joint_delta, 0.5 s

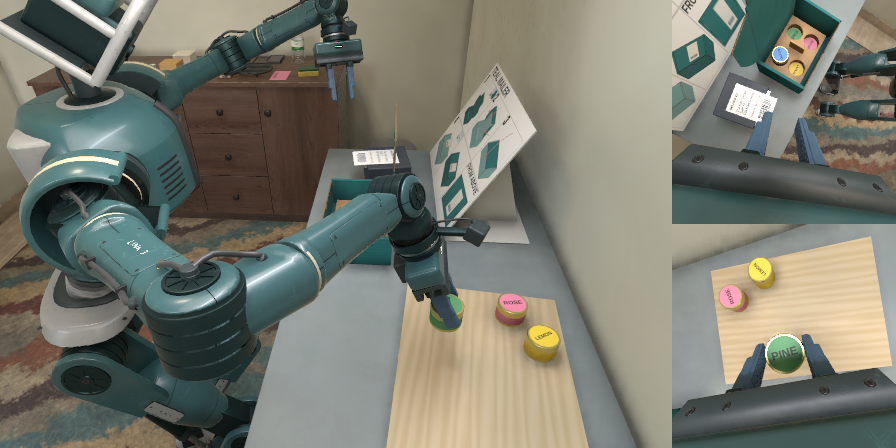R joints 111 62 -112 105 -105 73 -113, 527 -347 119, 40 -16 -90, -36 -93 0, 49. L joints 93 52 -68 80 111 -101 -57, 506 257 239, -1 -45 -89, -100 3 -1, 32. Torso joints 347. Base. Camera 267 -796 632, 16 80 -58, 97 -22 -4

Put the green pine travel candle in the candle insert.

R513403528706499588770494
